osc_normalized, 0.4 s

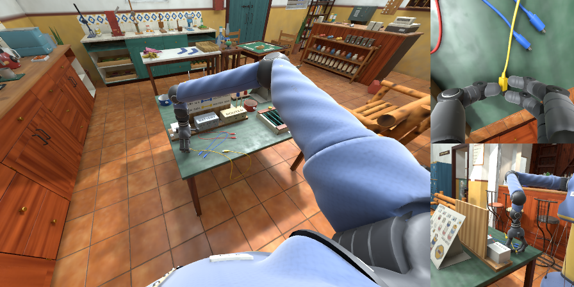R 782 2 15, -11 3 -99, -95 27 12, 10, tips 0 -14 159, 15 19 164, -15 16 162. Base. Camera 135 -23 703, 67 -17 -72, -24 -97 0

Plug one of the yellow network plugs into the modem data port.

[-0.039, 0.017, 0.005, -0.002, -0.010, -0.004, 0.93, 0.000, 0.000, 0.000, 0.000, -0.051, -0.029, 0.000, -0.008, -0.011, 0.000, 0.000, 0.000]
